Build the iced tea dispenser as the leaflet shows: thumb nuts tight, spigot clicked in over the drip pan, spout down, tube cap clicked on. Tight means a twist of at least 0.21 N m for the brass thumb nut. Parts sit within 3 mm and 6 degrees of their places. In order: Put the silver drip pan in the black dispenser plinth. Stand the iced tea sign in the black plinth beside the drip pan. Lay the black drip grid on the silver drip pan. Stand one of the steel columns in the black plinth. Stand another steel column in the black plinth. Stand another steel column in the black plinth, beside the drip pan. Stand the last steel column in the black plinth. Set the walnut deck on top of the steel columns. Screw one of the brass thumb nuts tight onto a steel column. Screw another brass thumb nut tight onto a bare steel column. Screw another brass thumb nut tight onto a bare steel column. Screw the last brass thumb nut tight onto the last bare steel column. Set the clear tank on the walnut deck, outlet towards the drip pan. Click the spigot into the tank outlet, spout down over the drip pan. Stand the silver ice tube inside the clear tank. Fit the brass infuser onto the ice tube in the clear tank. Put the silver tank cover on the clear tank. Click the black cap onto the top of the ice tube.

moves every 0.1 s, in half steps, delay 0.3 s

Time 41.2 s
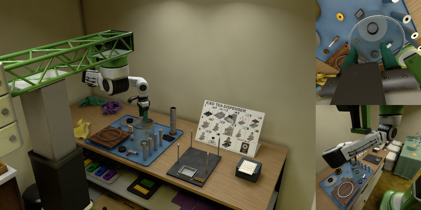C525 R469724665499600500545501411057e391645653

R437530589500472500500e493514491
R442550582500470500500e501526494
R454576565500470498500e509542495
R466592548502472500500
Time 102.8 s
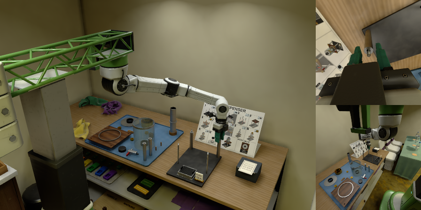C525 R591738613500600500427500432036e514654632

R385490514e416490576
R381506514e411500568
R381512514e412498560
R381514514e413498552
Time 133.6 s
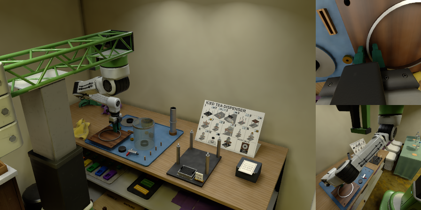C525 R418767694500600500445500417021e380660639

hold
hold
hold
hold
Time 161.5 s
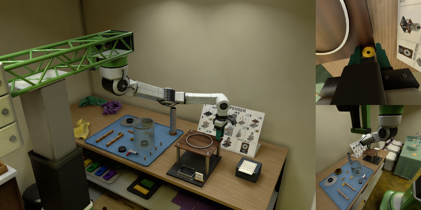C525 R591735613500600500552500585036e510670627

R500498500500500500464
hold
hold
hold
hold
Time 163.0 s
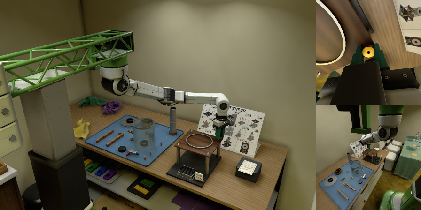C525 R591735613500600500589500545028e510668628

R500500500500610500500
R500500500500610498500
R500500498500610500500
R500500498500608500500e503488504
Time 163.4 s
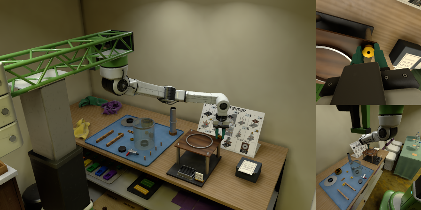C525 R591735613500600500598500479028e511666629

R500500498500608500500
R500500500500608500500
R500500500500610500500
R500500500500610500500e502488504
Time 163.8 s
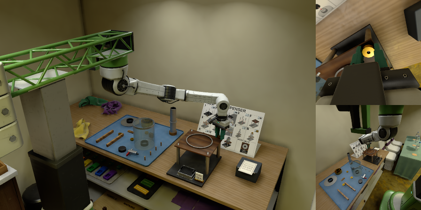C525 R591736613500600500546500411028e511664630

R500500500500610500500
R500500500500608500500
R500500500500608500500
R500500500500608500500e502490502
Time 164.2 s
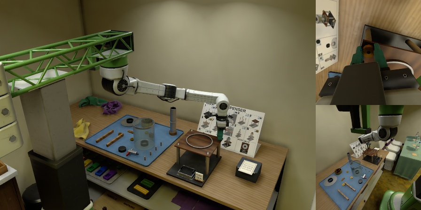C525 R591736613500600500479500402028e512663630

R500500500500610500500
R500500500500610500500
R500500500500610500500
R500500500500608500500e502490502
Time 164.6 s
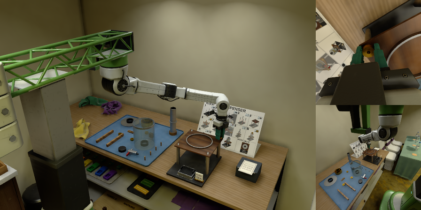C525 R591736613500600500411500454028e512661631

R500500500500608500500
R500500500500608500500
R500500500500610500500
R500500500500610500500e502492502
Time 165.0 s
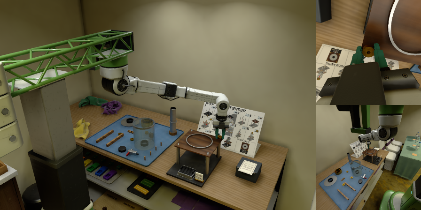C525 R591736613500600500402500520028e512660631

R500500500500606500500
R500500500500596500500
R500500500500580500500
R500500500500548500500
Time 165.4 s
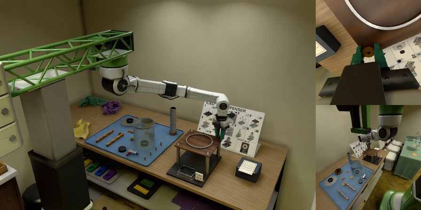C525 R591736613500600500445500584028e513659631

hold
hold
hold
R500500500500500500510
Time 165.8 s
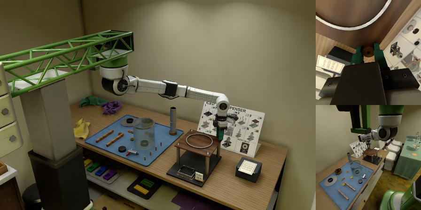C525 R591736613500600500489500599028e513658631

R500500500500500500508
hold
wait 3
R500498498500476500500e498494502
R500498500500434500500
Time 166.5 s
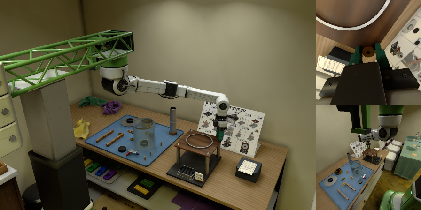C525 R591736613500600500489500599038e513658631

R500498500500404500500
R500500500500394500500
R500500500500392500500e498502500
R500500500500390500500
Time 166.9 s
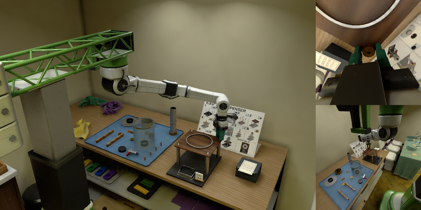C525 R591736613500600500469500595036e513658631

R500498500500390500500
R498500498500392500500
R500500500500392500500e498504500
R500500500500392500500
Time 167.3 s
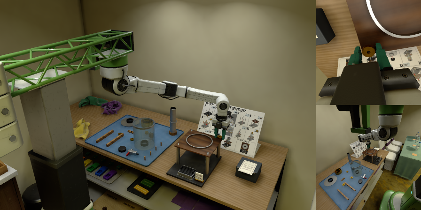C525 R591736613500600500411500546036e513659631

R500498500500390500500
R498500498500390500500
R500500500500392500500e500504498
R500498500500392502500
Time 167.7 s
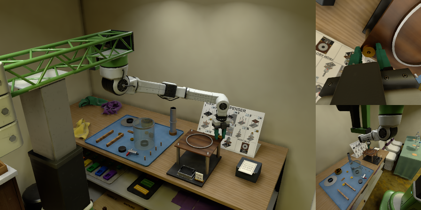C525 R591736613500600500405500470036e512661631

R500498500500390502500
R498500498500390500500
R500500500500392500500e498506500
R500500500500392500500
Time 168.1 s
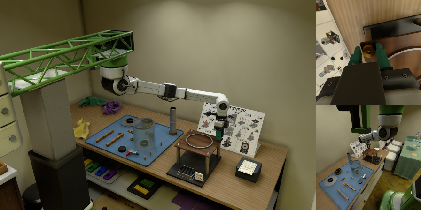C525 R591736613500600500453500411036e512662630

R500498500500392500500
R498498498500392500500e498506498
R500498500500390500500
R500500500500390500500
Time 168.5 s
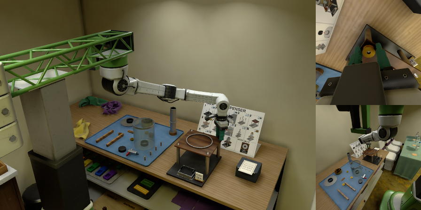C525 R591736613500600500530500405036e511664630

R500502500500392500500
R500500500500392500500e498506498
R500498500500390500500
R500498500500390500500
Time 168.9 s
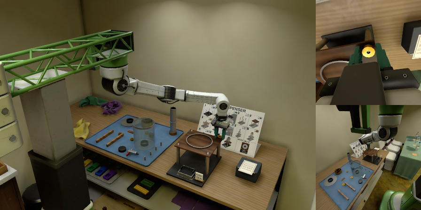C525 R591736613500600500589500454036e511666629

R498500498500392500500
R498500498500392500500e497508496
R500500500500398500500
R500500500500410500500
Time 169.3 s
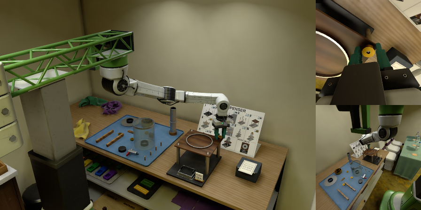C525 R591736613500600500595500530036e511668628

R500500500500436500500
R500498500500470500500
R500498500500492500500
hold
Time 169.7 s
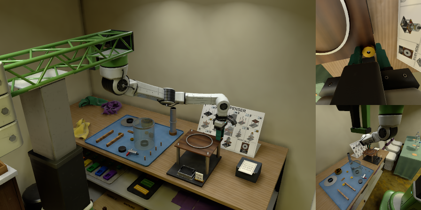C525 R591736613500600500552500585036e510670627

R500500500500500500464
hold
hold
hold
hold
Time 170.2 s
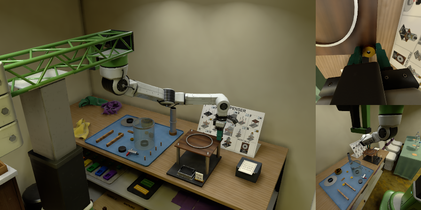C525 R591736613500600500540500592036e510670627

hold
hold
hold
R500498500500544500500
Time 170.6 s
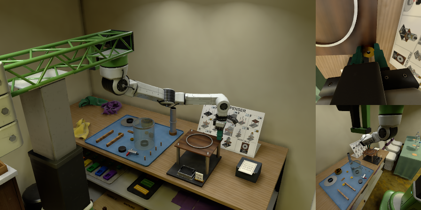C525 R591736613500600500540500592028e510670627

R500498500500588500500e501488508
R500498500500608500500
R500498500500608500500
R500498500500608498500
R500498500500608498500e501486510
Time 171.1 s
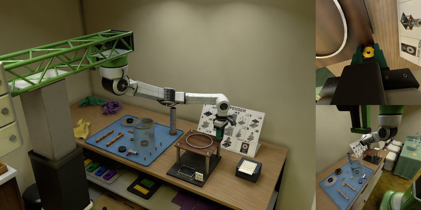C525 R591736613500600500572500569027e510669627

R500498500500610500500
R500498500500610500500
R500498500500608500500
R500498500500608500500
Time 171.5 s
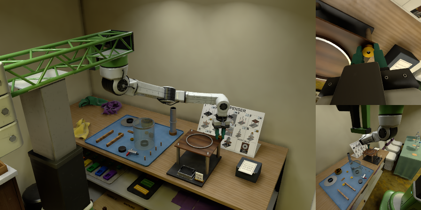C525 R591736613500600500600500498027e511667628

R500498500500610500500e503488504
R500498500500610500500
R502498500500608500500
R502498500500608500500e500490504
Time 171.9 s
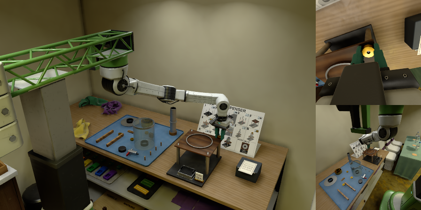C525 R591736613500600500570500428027e511666629

R502498500500610500500
R502498500500610500500
R502498500498610500500e502490502
R502498500498608500500
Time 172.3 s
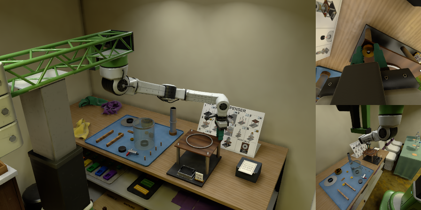C525 R591736613500600500499500400027e512663630

R500498498500608500500
R500498498500608500500e502490502
R500498498500610500500
R500498498500610500500
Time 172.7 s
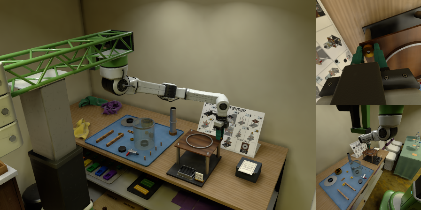C525 R591736613500600500429500430027e512662630

R500498498500610500500
R500498498500610500500e504490502
R500498498500608500500
R500498498500608500500
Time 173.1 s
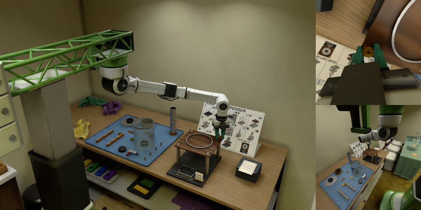C525 R591736613500600500400500501027e512660631

R500498498500610500500
R500498498500608500500e500492502
R500498500500596500500
R500498500500578500500
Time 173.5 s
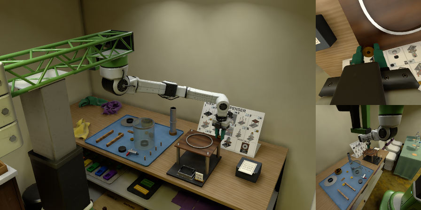C525 R591736613500600500430500571027e513659631

R500498500500548500500
hold
hold
hold
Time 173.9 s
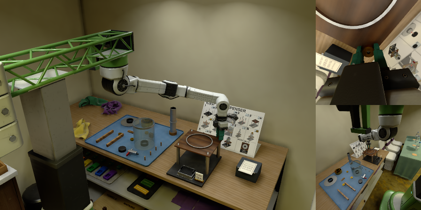C525 R591736613500600500485500599027e513658631

R500498500500500500510
R500498500500500500509
hold
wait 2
R498500500
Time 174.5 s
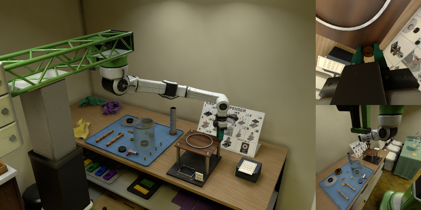C525 R591736613500600500489500599030e513658631

R498500500500476500500
R498500500500436500500e500498502
R500500500500408500500
R500498500500398500500
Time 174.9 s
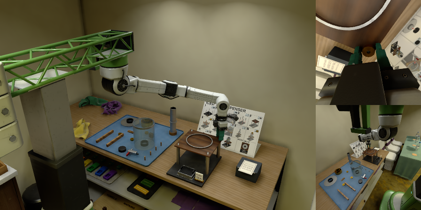C525 R591736613500600500487500599036e513658631

R500498498500396500500
R500500500500394500500e498504498
R500500500500394500500
R500498500500394500500
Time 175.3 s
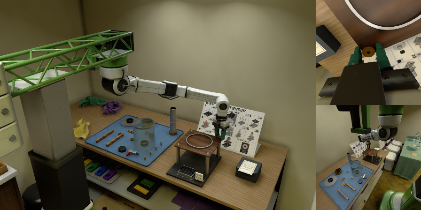C525 R591736613500600500430500572036e513659631

R500500498500396500500
R500500500500396500500e500502500
R498500500500396500500
R498498500500394500500
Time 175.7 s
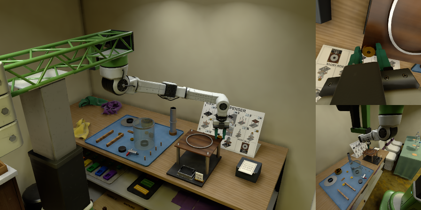C525 R591736613500600500400500504036e512660631

R500498498500394500500
R500500500500396500500e500504498
R500500500500396500500
R500498500500394500500
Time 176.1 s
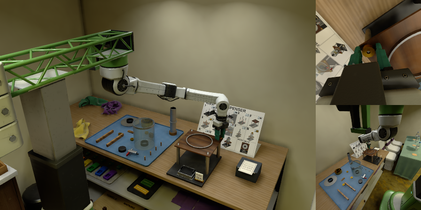C525 R591736613500600500425500434036e512661631

R500498498498394500500
R500500498498396500500e498506498
R500500500500402500500
R500498500500414500500
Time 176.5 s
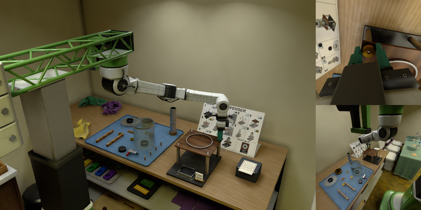C525 R591736613500600500490500400036e512663630

R498500500500438500500
R500500500500470500500
hold
hold
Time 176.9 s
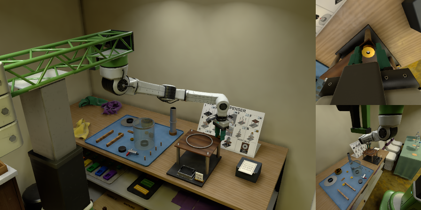C525 R591736613500600500553500415036e511664630

R498498500500500500464
hold
hold
hold
R500500500
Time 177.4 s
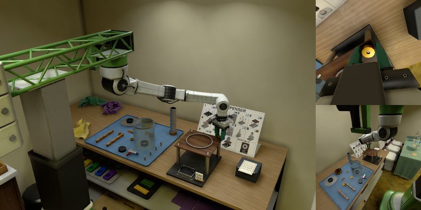C525 R591736613500600500560500420036e511665630

hold
hold
hold
hold
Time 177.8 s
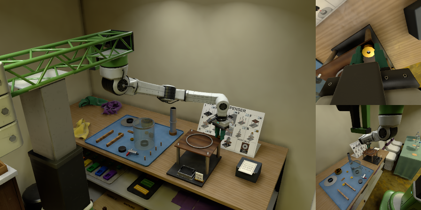C525 R591736613500600500560500420029e511665630

hold
R500500500500546500500
R500500500500592500500e503488504
R500500500500612500500
R500500500500614500500
R500500500500614500500
R500500500500614500500e504490502
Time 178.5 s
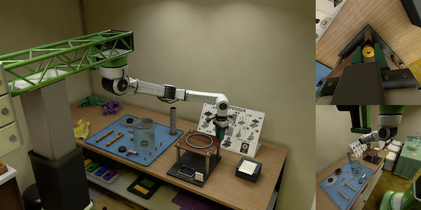C525 R591736613500600500522500403029e511663630

R500500500500614500500
R500500500500614500500
R500500500500614500500
R500500500500614498500e504490502
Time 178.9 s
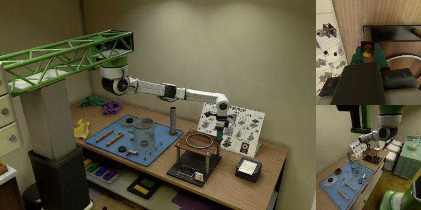C525 R591736613500600500453500412029e512662631

R500500500500614498500
R500500500500614498500
R500500500500614498500
R500500500500614500500e502490502
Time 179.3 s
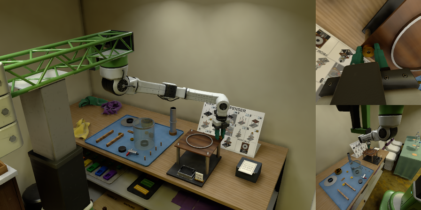C525 R591736613500600500403500474029e512661631

R500500498500602500500
R500498500500584498500
R500498500500552498500
hold
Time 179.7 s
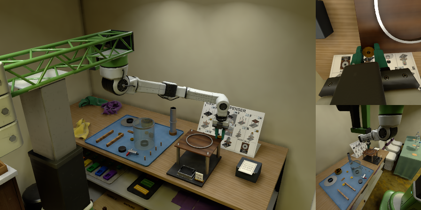C525 R591736613500600500414500552028e513659631

hold
hold
R500500500500502500514
hold
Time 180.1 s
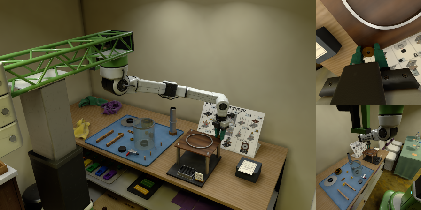C525 R591736613500600500440500580029e513659631

hold
hold
hold
hold
hold
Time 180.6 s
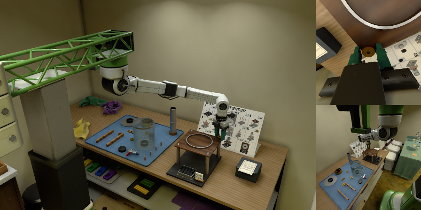C525 R591736613500600500441500581042e513659631

hold
R496478502500498500500
R489458507500496500500
R465460526500486500500
R438478543500474502500e442494565
R421490557500460502500e427500574
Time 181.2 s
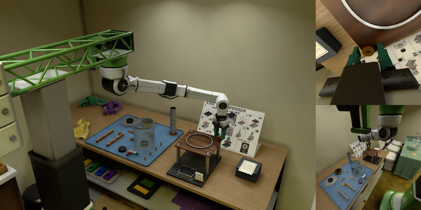C525 R591733613500600500440500580043e512658632

R414494560500452500500e417506570
R410500564500452500500e409512565
R407502565500456502500e406514557
R407502567500458502500e405512551
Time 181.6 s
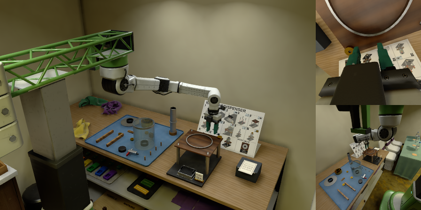C525 R578729623500600500425500566043e502657644

R407500565498458502500e402510544
R405502565498458502500e399510538
R405502565500458500500e397508532
R407502567500458500500e398506526
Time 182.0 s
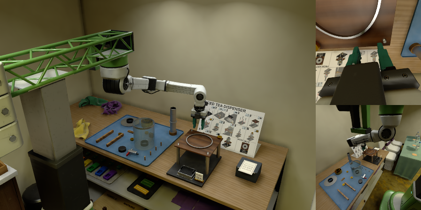C525 R559729636500600500408500538043e482659656

R407502567500458502500
R407502567500458502500
R407500565500458502500
R407502565500458500500
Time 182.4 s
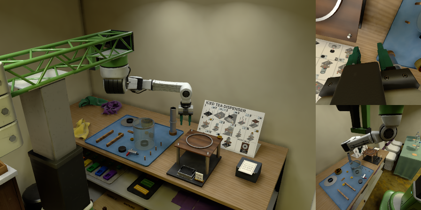C525 R539730650501600500400501509043e460661663

R407502565500458500500e406500497
R407502567500458502500
R407500567500458502500
R407502565500458500500
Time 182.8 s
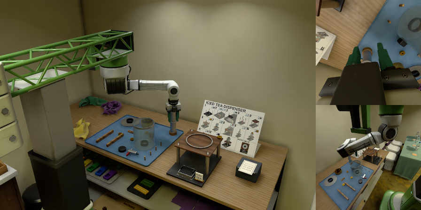C525 R517730665501600500403501474043e434663664

R407502565500458500500
R407510565500456500500e430502477
R410520564500454502500e440500479
R418536559500450502500
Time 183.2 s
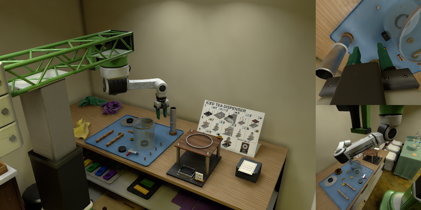C525 R500731677501600500414500450043e421663661

R429554552500448500500
R445576540502448500500
R458590529502448500500
R476596515500454500500
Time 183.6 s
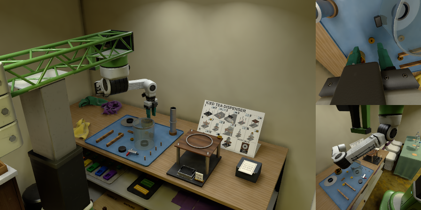C525 R482736690500600499436500423043e409664656

R487590508500462500500
R496566502502474502500
R500540500502484502500
R502520500500492500500
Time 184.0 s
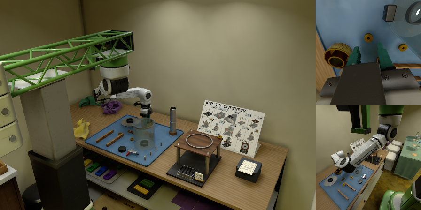C525 R474755695501600499466499406043e407675650

R500512500500496500500
hold
R500502498500498500500
hold
